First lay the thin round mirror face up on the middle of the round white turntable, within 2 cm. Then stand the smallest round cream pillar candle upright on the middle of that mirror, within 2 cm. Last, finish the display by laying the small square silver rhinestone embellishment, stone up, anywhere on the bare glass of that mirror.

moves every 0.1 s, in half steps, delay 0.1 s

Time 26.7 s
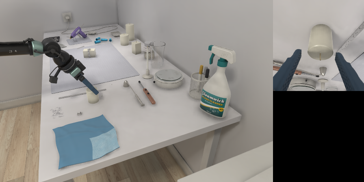C532 R445614436542587527446500584066e357537382

R500536503
R500518500
R500506500
R500502500
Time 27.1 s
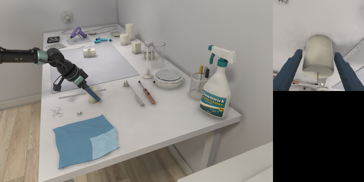C532 R445620437542587527446500584063e358539383

hold
R500500500500500500460
R500500500500500500460
R500500500500500500460
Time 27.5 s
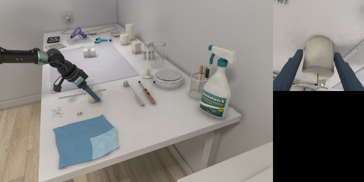C532 R445620437542587527446500584049e358539383

R500500500500500500460
R500500500500500500490
R500500500500500500490
R500500500500500500490
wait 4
R506484502
R514468505
R526448511500502500500
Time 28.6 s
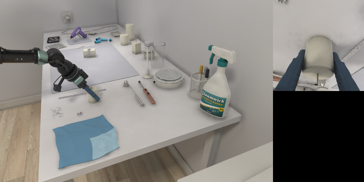C532 R446618437542587527446500584049e358539383

R539434518
R557444526500502500500
R576464532500502500500
R588480535500502500500
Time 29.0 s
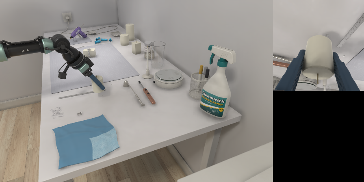C532 R456606442542587526447500585049e367546388

R593490539500502500500
R596494541501504498500
R597496542
R596496541500502500500
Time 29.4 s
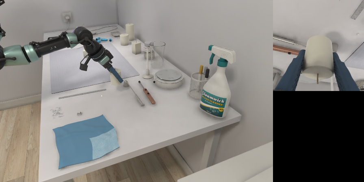C532 R477604451543587525449500586049e386555399

R597494540500504500500
R597494540
R597496540500502500500
R596494541500502500500
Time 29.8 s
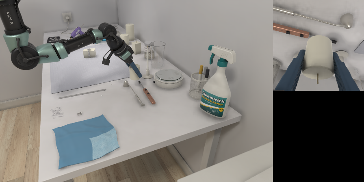C532 R501604461543587524451500587049e408556410

R596494541501504498500
R594496540
R594498540501502498500
R589504537500502500500
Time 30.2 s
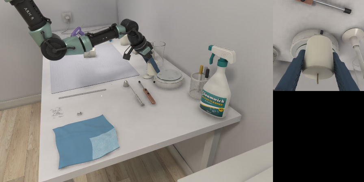C532 R520603469544587524453500588049e428550420

R580508532
R559510525501502498500
R536510516
R514508508
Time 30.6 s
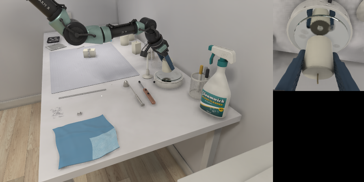C532 R536605476544587523454500589049e441542427

R503502502
hold
hold
R499508502
